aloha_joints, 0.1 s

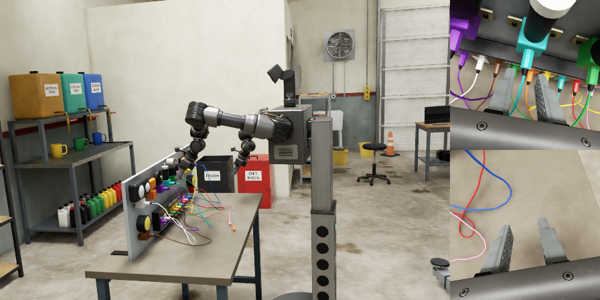R joints 90 53 -117 128 -56 -44 -24, 480 -319 985, 50 0 -87, 0 -100 0, 33. L joints 107 19 -122 103 -62 -25 2, 634 185 1083, 57 9 -82, 16 -99 0, 27. Torso joints 858. Base. Camera -303 2064 1584, 33 -93 -17, -95 -32 -5
[1.871, 0.327, -2.130, 1.804, -1.081, -0.442, 0.030, 0.24, 1.571, 0.925, -2.037, 2.240, -0.982, -0.772, -0.420, 0.30, 0.858, 0.000, 0.000, 0.000]

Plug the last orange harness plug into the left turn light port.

[1.927, 0.228, -2.135, 1.939, -1.268, -0.399, 0.454, 0.30, 1.570, 0.927, -2.036, 2.237, -0.978, -0.768, -0.426, 0.30, 0.858, 0.000, 0.000, 0.000]
